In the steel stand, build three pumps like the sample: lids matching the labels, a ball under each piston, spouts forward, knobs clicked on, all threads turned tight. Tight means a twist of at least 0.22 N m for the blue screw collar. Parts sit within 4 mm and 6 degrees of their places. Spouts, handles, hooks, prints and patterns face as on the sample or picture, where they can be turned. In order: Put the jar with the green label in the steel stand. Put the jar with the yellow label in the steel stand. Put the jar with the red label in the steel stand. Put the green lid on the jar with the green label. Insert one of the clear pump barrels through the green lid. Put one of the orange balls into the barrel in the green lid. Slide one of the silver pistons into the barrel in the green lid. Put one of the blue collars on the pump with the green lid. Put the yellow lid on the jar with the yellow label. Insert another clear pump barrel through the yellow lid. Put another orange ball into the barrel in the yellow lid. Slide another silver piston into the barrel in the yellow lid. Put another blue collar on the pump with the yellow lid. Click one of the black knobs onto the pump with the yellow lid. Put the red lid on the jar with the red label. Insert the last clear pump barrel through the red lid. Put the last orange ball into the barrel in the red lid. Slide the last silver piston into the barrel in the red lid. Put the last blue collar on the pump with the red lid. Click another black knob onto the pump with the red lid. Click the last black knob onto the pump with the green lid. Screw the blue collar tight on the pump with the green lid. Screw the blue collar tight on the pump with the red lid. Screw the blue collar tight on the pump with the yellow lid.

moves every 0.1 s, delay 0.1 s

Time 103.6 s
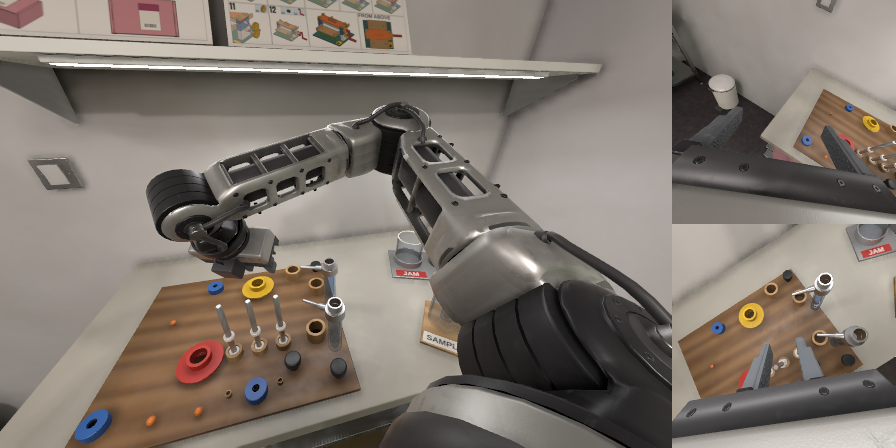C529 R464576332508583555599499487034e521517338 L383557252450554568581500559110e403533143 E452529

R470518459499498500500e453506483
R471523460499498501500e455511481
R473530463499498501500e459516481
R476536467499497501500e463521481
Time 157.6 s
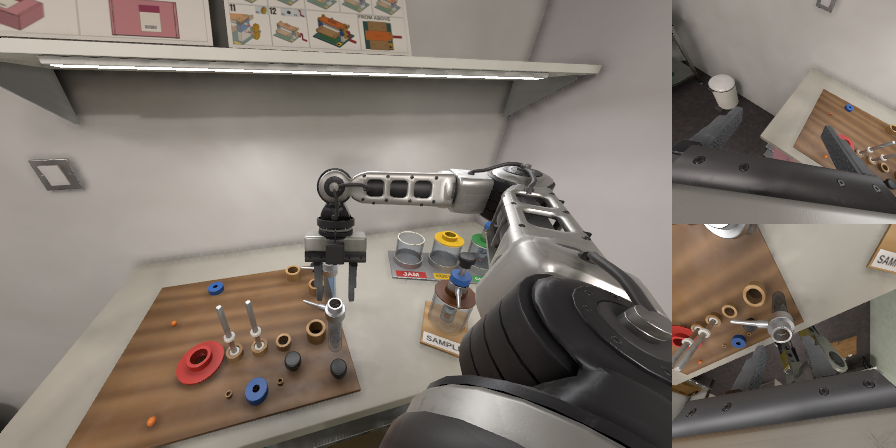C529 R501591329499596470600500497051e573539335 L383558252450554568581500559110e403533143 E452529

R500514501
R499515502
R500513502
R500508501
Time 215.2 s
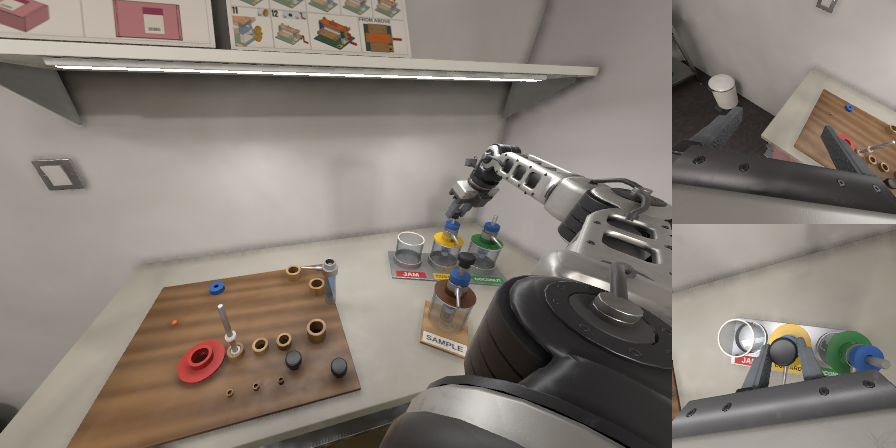C528 R596584410490591541597501523034e596542317 L383558252451554568581499559110e403534144 E452529

R501513501497500499500
R501508501498500499500
R500504501499500500500
R500500500500500500500
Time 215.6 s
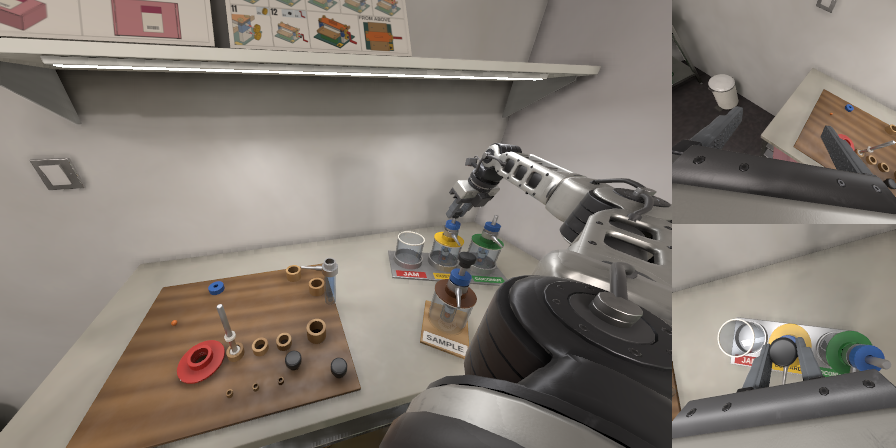C528 R596584409490591541597501523033e596542316 L383558252451554568581500559110e403533143 E452529

R499497500
R499494500
R499494500e500502501
R500497500e501502501
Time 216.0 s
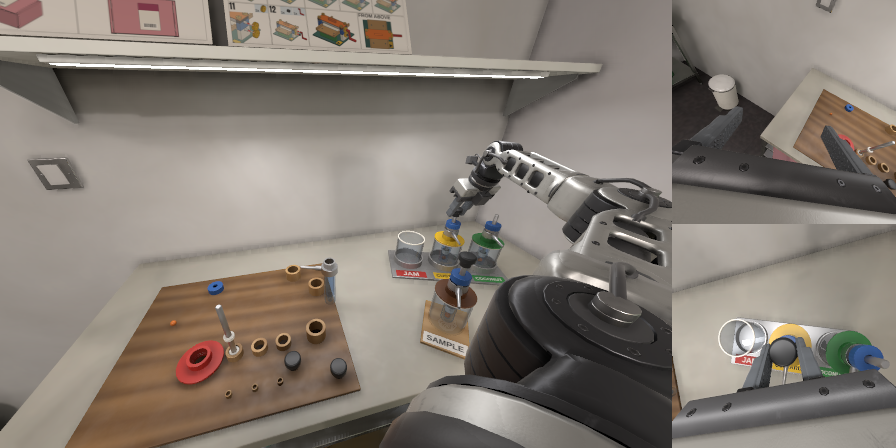C529 R596583409490591540597501523033e596541315 L383557252450554568581500559110e403533143 E452529

Re501501500
hold
hold
R502502500
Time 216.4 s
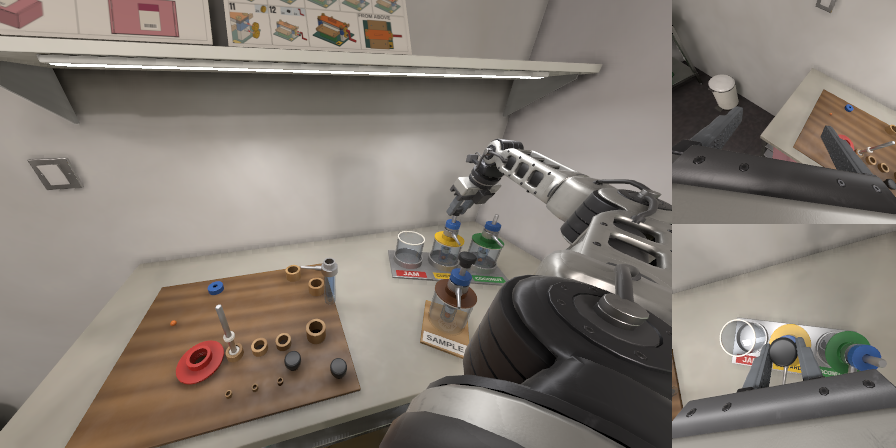C529 R596583409490591541597501523033e596542315 L383557252450554568581500559110e403533143 E452529

R504505501
R504507501
R502507500
R501503499
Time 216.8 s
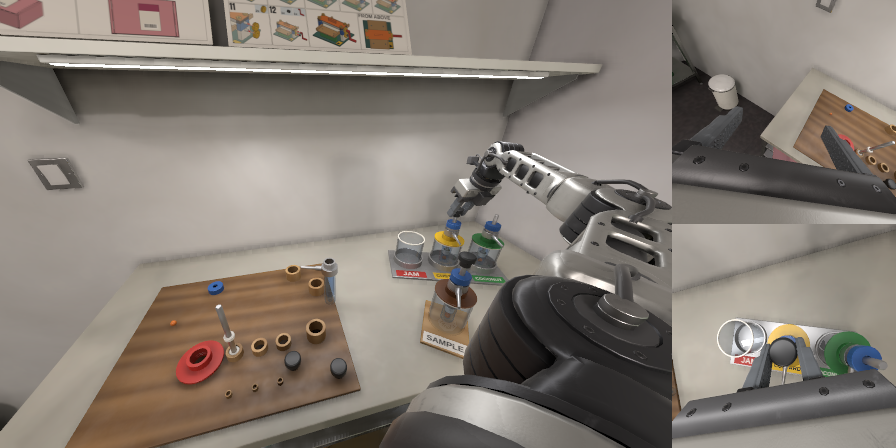C529 R597584409489591541597501523033e596542315 L383557252450554568581500559110e403533143 E452529

R501501500
hold
hold
hold
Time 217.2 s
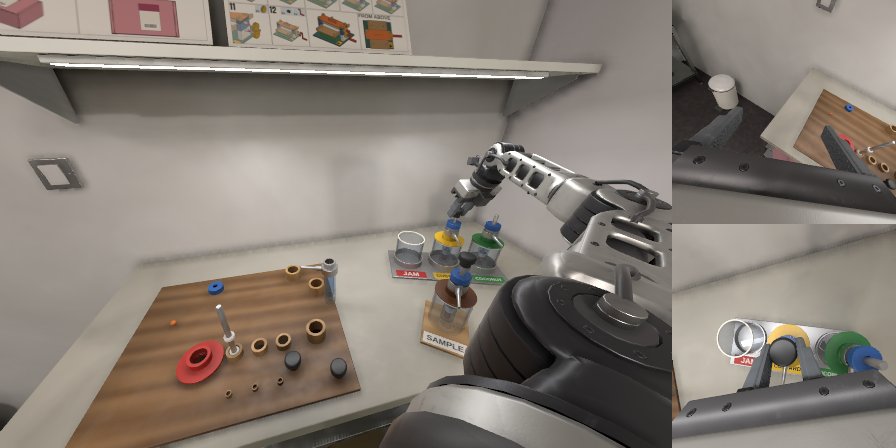C529 R597584409489591541597501523033e596542315 L383557252450554568581500559110e403533143 E452529

R501501500500500499518
hold
R500500500500500500500
hold
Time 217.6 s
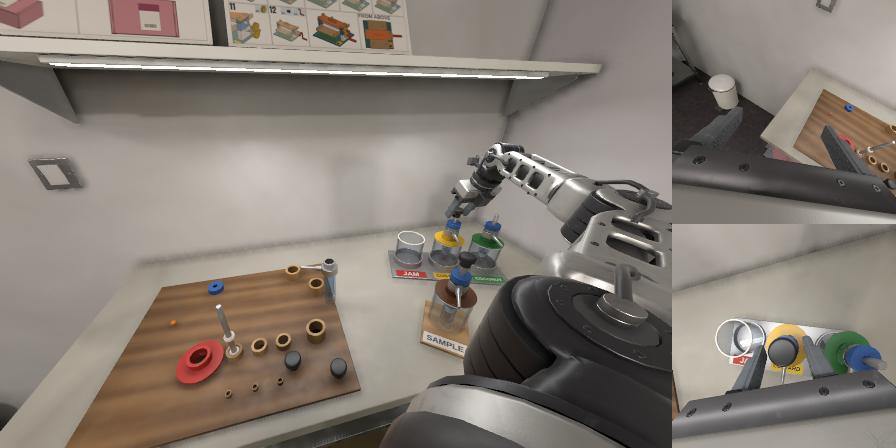C529 R597584409490591541597501523051e596542315 L383557252450554568581500559110e403533143 E452529

hold
hold
R500489500
R500478500
R496476498
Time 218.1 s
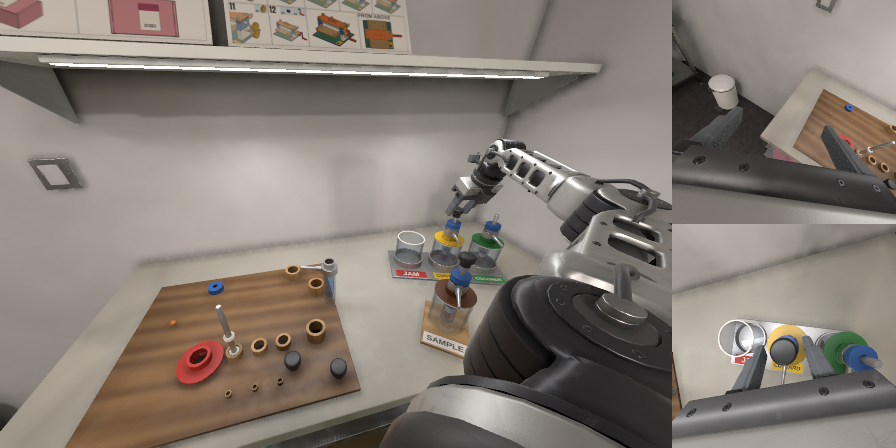C529 R597581409490591541597501523051e596542315 L383557252450554568581500559110e403533143 E452529

R490480495499502500516
R477488488498504500500
R464496481497505500500e510503488
R456502476497505500500e510503488
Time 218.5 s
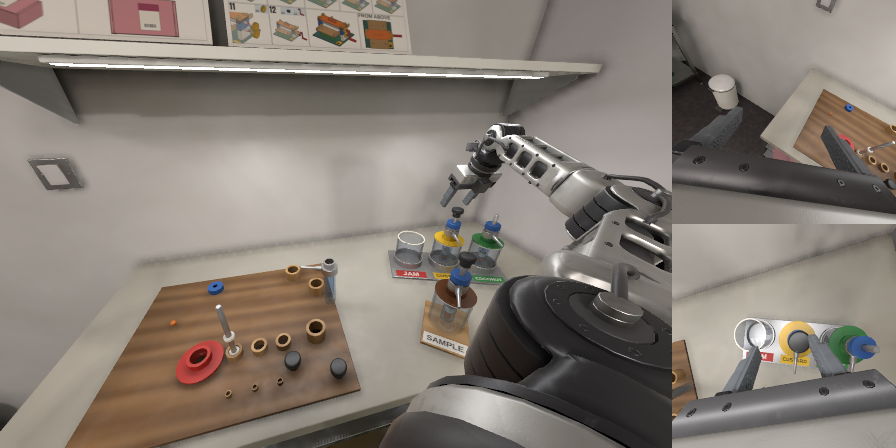C529 R590574405491591539598501519067e596541314 L383557252450554568581500559110e403533143 E452529

R452504475497505501500e507502490
R452505474496506501500e504500495
R452505474496506501500e501500500
R451505475496506501500
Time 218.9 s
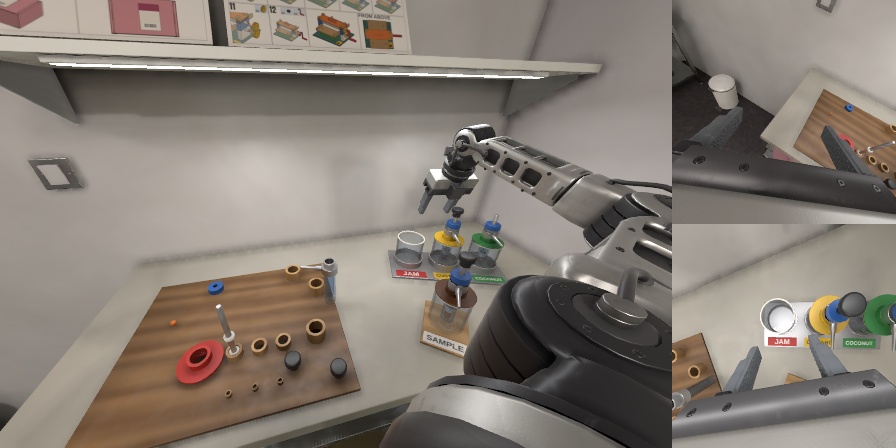C529 R569575394494593536599502510067e599542310 L383557252450554568581500559110e403533143 E452529

R451505475496506501500
R452505475497506500500
R452505474497506500500
R452504474497506501500
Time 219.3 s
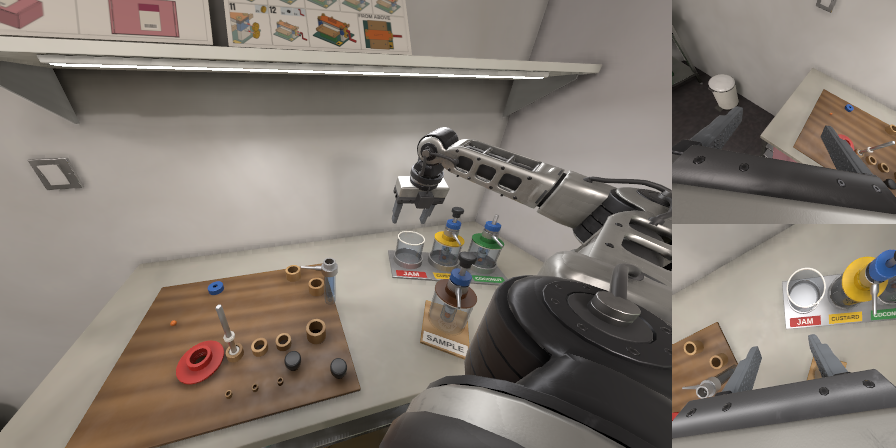C529 R548577383497595532600502501067e598541313 L383557252450554568581500559110e403533143 E452529

R452504475496506501500
R452504475496506500500
R452505475497506500500
R453504475497506500500
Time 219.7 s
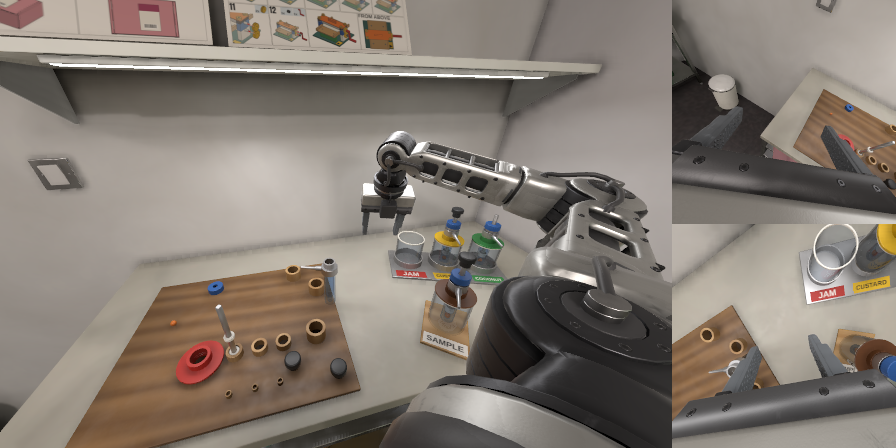C529 R527579372500596528600503492067e590541321 L383557252450554568581500559110e403533143 E452529

R453504474497507500500
R452504474497507500500
R452504475497506500500e460499524 Le500501500
R452504475497506500500e457497522
